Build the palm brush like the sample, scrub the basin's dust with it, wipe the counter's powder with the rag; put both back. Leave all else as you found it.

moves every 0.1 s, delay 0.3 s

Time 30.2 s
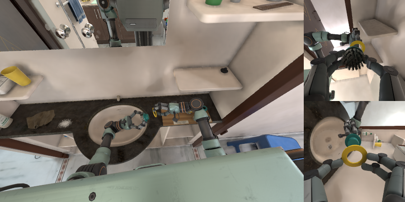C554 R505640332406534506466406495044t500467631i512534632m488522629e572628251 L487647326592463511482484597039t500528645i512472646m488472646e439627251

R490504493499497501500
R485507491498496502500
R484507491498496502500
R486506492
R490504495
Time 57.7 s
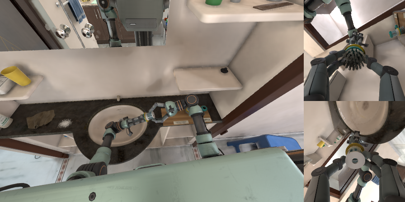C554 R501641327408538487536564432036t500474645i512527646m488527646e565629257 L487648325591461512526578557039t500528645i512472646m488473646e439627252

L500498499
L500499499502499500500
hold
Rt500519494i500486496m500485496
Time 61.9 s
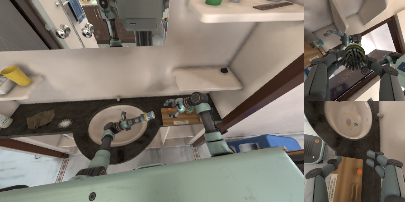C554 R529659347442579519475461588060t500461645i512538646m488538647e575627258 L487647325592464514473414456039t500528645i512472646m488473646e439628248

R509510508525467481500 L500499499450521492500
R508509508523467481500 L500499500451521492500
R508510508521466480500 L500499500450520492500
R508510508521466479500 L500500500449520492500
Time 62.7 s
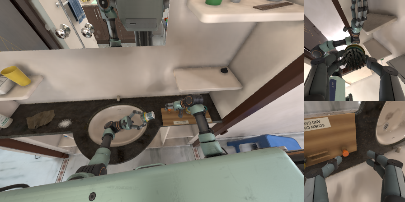C554 R537669354465588532406466490060t500461645i512538646m488538647e569628257 L487648325592463512475465590039t500528645i512472646m488473646e439628250

R504504503508484489500 L500499499485507497500
R502502501505489493500 L500499499495503499500
R501500500 L500499499
hold
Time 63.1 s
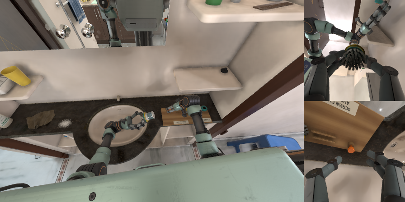C554 R540673357474590536413495451060t500461645i512538646m488538647e565629258 L487648325592462511495516599039t500528645i512472646m488473646e439627251

hold
R500499499
hold
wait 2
Rt500508500i500492500m500492500
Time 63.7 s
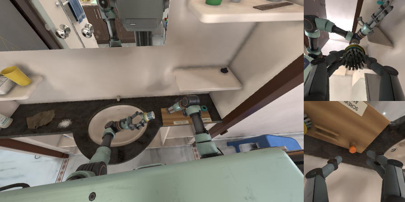C554 R540673358476590536416500445060t500461645i512538646m488538647e564629258 L487648326592462511496518598039t500528645i512472646m488473646e439627252

Rt500502500i500499500m500498500
Rt500506499i500495499m500495499
Rt500505500i500495500m500495500
hold
Rt500504501i500496501m500496501
Rt500501500i500499500m500499500
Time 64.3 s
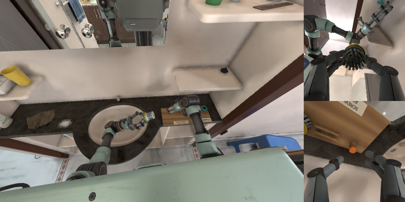C554 R540673358476590536416500445050t500466645i512533646m488533646e564629258 L487648326592462511496518598039t500528645i512472646m488473646e439627252

Rt500507499i500495499m500494499
Rt500502500i500498500m500497500
Rt500506499i500495499m500495499
Rt500498500i500500501m500501500
hold
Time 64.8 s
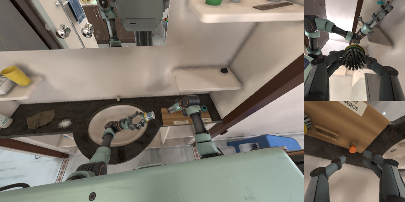C554 R540673358476590536416500445037t500473645i512527646m488526646e564629258 L487648326592462511496518598039t500528645i512472646m488473646e439627252

Rt500497501
hold
R499502500
R499507502
R498514506
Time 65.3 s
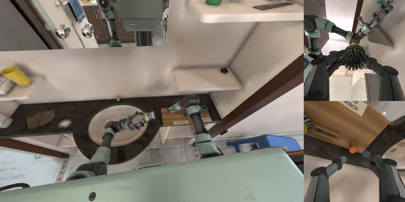C554 R540673358476590536416500445038t500472645i512527647m488526646e564629258 L487648326592462511496517598039t500528645i512472646m488473646e439627252

R497520509
R496522510
R496519508
R497515506
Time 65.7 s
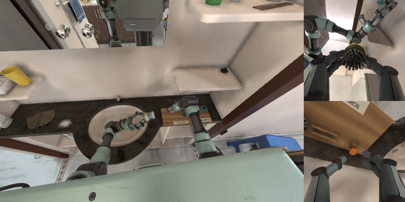C554 R540678360476590536416500445038t500472646i512527647m488526646e564629259 L487648326592462511496517598039t500528645i512472646m488473646e439627252

R498511504
R499505502
Lt500475491i500519495m500518495
hold
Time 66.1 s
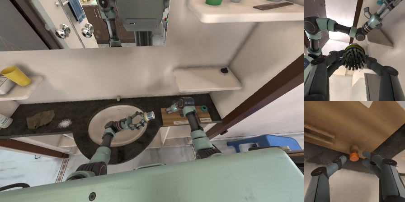C554 R538686363476590536416499445038t500472646i512527647m488526646e561628262 L487648325592462511496518598039t500528645i512472646m488473646e439627252

hold
Rt500509500i500491500m500492501
Rt500512500i500487500m500489501
Rt500503500i500498500m500499500
Rt500506498i500495498m500495498
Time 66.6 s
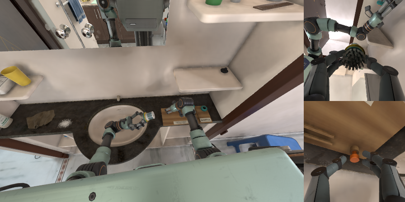C554 R538687364476590536416500445034t500474646i512525647m488525647e561628263 L487648325592462511496518598039t500528645i512472646m488472646e439627252

Rt500504500i500496500m500495500
Rt500505499i500495499m500495499
Rt500508497i500493498m500493498
R500500499t500512495i500491496m500491496
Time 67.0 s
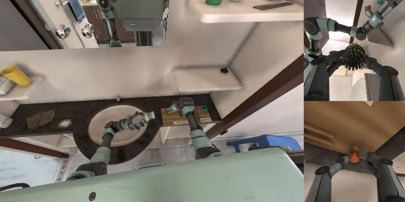C554 R538687364476590536416500445018t500482645i512517646m488518646e561628263 L487648325592462511496518598039t500528645i512472646m488472646e439627252

Ri500492497
Rt500512496i500491497m500490497
hold
hold
hold
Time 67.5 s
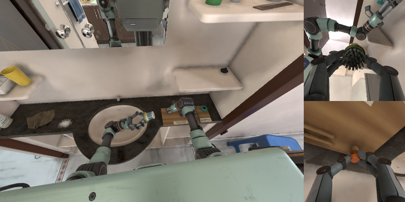C554 R538687364476590536416500445015t500484645i512515646m488517646e561628263 L487648325592462511496517598039t500528645i512472646m488472646e439627252

hold
R500496499
R500491499t500510496
R502484497
R504478493
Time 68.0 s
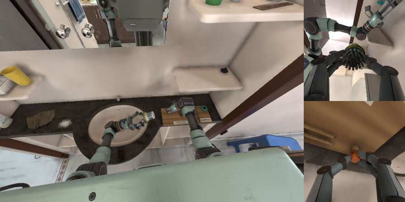C554 R538687364476590537416500445015t500484645i512515646m488517646e561628264 L487648326592462511496517598039t500528645i512472646m488472646e439627252

R506475489t500509496i500492498m500491497
R507473486501500502500i500493498
R504475483501500506500
R499477483500500511500
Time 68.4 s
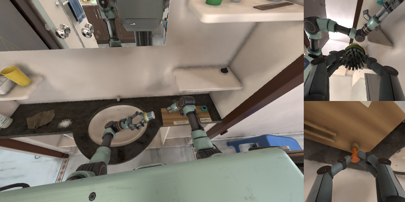C554 R539680362476590536416500445015t500484645i512515646m488517647e563628261 L487648325592462511496517598039t500528645i512472646m488473646e439627252

R495477483500500515500
R492478482500500518500
R490478482500500519500
R489478482500500520500
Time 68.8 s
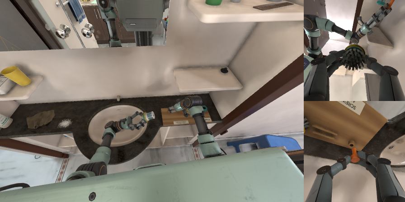C554 R540671357469587537417493445015t500484645i512515646m488517647e569628256 L487648325592462511496517598039t500528645i512472646m488472646e439627252

R489478482499499520500
R489479482499499520500
R489479483499499520500
R489479483498498519500
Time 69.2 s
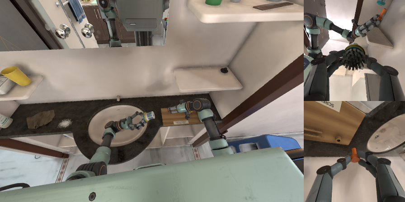C554 R535662349447576538421472446015t500484645i512515646m488517647e581626249 L487648326592462511496517598039t500528645i512472646m488472646e439627252

R489479483498498519500
R488478482498498520500
R488479482497497519500
R489479482497497519500
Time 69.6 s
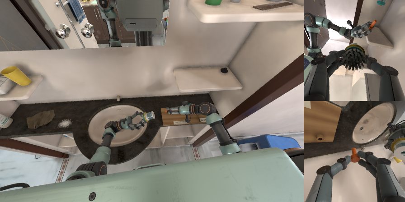C554 R530653343427559536433450445015t500484645i512515646m488517647e590623244 L487648326592462511496517598039t500528645i512472646m488472646e439627252

R488479483497497519500
R488479483497496519500
R489481484497496517500
R492486488498497513500
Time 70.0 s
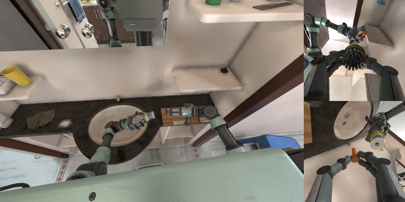C554 R525644335413537531451432445015t500484645i512515646m488517647e595620240 L487648326592462511496517598039t500528645i512472646m488472646e439627252

R495491492498498508500
hold
R499498498500499501500
hold
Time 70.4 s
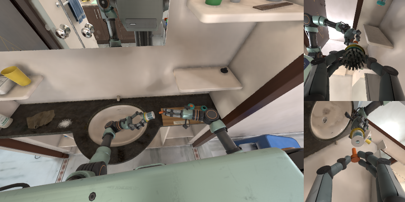C554 R521636330405517526471421446015t500484645i512515646m488517647e594620237 L487648326592462511496518598039t500528645i512472646m488472646e439627252

hold
hold
hold
hold
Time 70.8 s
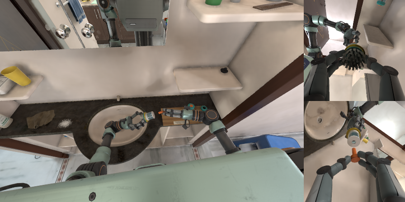C554 R520635329404514525475419446015t500484645i512515646m488517647e594620237 L487648326592462511496517598039t500528645i512472646m488472646e439627252

R495503498499498502500
R489506498498496504500
R486507498498496504500
R486506498499497503500
R487505497499498501500i500492497m500490496
R489504497
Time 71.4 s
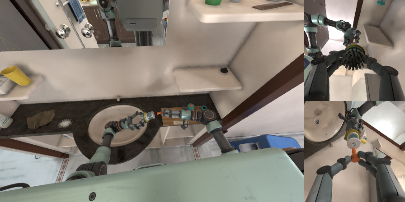C554 R517636329403510521480418447015t500484645i512515646m488517647e590622238 L487648326592462511496517598039t500528645i512472646m488472646e439627253

R489503497
R489503497
R490503498t500511496
R492502498m500490496
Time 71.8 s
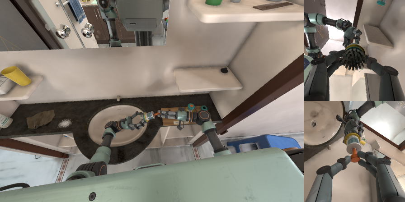C554 R512639328402509519483417448015t500484645i512515646m488516646e581626239 L487648326592462511496517598039t500528645i512472646m488472646e439627252

R495501498i500492497
hold
hold
hold
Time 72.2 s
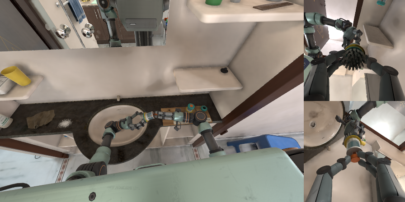C554 R508640327402509519482417448015t500484645i512515646m488516646e578627238 L487648326592462511496518598039t500528645i512472646m488472646e439627252

Rt500505498i500496498m500495498
Rt500501500i500499500m500499500
Rt500499500i500502500m500501500
Rt500498500i500503500m500503500
Rt500496500i500504500m500504500
